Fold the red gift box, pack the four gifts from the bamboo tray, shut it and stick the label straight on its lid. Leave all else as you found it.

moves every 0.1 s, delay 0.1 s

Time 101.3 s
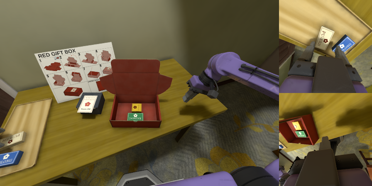C548 R555608331466594499594534499000e627561266 L345624289500600501566500425070e367586209

L509500491500472499500
L509500491500473499500
L509500491499473499500
L509500491499473499500
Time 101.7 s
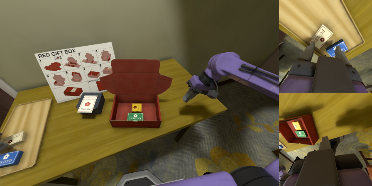C548 R555608331466594499594534499000e627561266 L348624286500600501585500447070e368588206

L509500491499473500500
L509500491500473500500
L509500491500473500500e504506491
L509500491500472499500e504506491
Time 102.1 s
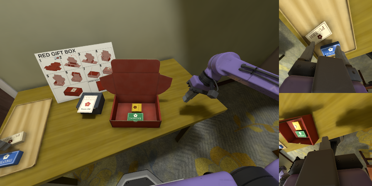C548 R555608331466594499594534499000e627561266 L351625283500600501596500474070e369589203

L509500491500472499500
L509500491500472499500
L509500491500473499500
L509500491499473499500
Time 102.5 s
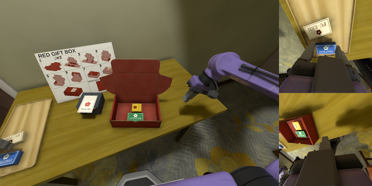C548 R555608331466594499594534499000e627561266 L353625281500600501600500503070e370590200

L509500491499473499500
L509500491499473500500
L509500491500474500500
L506499494500481500500
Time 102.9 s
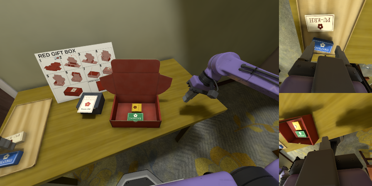C548 R555608331466594499594534499000e627561266 L356625278500600501595499531070e371590197

L504500496
hold
hold
L500500500
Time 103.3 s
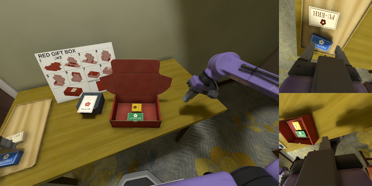C548 R555608331466594499594534499000e627561266 L357625277500600501590499543070e372590196

hold
L499500500500501500500
L497500503500508500500
L495501506500515500500
L493501508500522500500e497503510
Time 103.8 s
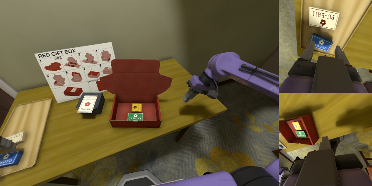C548 R555608331466594499594534499000e627561266 L357625277500600501592499538070e371590197

L492501509500525500500
L491501509500527500500
L491501510501527501500
L491501510501527501500
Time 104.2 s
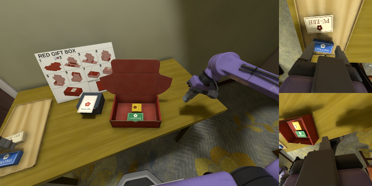C548 R555608331466594499594534499000e627561266 L354625280501600500599499512070e370590200

L491501510501527501500
L491501510500527501500
L491502509500527501500
L491501509500527500500
